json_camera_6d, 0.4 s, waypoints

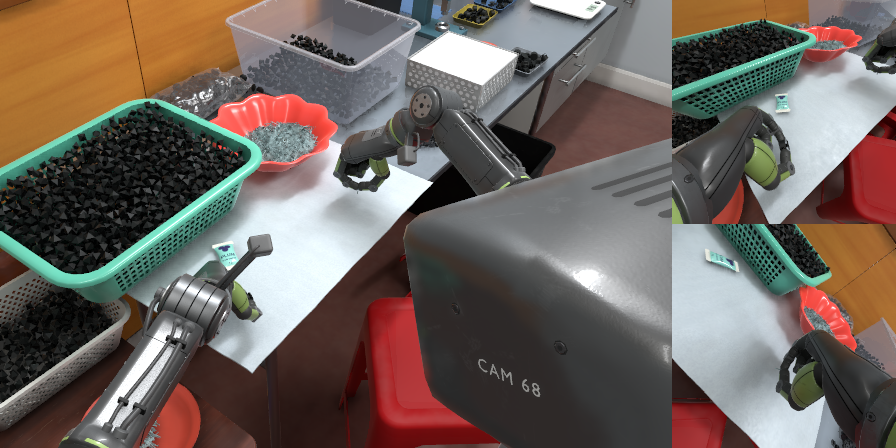R 39 -62 1102, -7 70 71, -95 -27 17, 0, tips 17 41 106, 20 51 107, 6 43 70, -10 41 62, -22 40 56. L -129 116 898, 41 45 79, 59 53 -61, 4, tips 17 -33 106, 18 -59 108, 6 -45 63, -10 -43 56, -22 -42 51. Camera 725, 4 -74 -67
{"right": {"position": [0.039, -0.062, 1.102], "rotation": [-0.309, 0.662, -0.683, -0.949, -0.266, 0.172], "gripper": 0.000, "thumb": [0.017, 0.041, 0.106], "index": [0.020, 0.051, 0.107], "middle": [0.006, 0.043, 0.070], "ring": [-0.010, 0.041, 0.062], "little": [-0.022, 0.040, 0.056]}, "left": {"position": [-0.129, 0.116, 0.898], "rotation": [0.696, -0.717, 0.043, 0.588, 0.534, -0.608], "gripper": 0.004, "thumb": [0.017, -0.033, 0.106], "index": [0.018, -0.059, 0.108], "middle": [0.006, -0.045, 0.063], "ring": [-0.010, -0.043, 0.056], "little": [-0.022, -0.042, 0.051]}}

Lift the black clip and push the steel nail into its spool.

{"right": {"position": [-0.024, -0.063, 1.003], "rotation": [-0.159, 0.822, -0.547, -0.931, -0.310, -0.194], "gripper": 0.000, "thumb": [0.018, 0.044, 0.104], "index": [0.020, 0.048, 0.105], "middle": [0.006, 0.044, 0.069], "ring": [-0.010, 0.041, 0.062], "little": [-0.021, 0.040, 0.056]}, "left": {"position": [-0.136, 0.079, 0.865], "rotation": [0.381, -0.924, -0.037, 0.658, 0.299, -0.692], "gripper": 0.000, "thumb": [0.020, -0.051, 0.096], "index": [0.023, -0.040, 0.096], "middle": [0.006, -0.044, 0.063], "ring": [-0.010, -0.043, 0.056], "little": [-0.021, -0.041, 0.051]}}
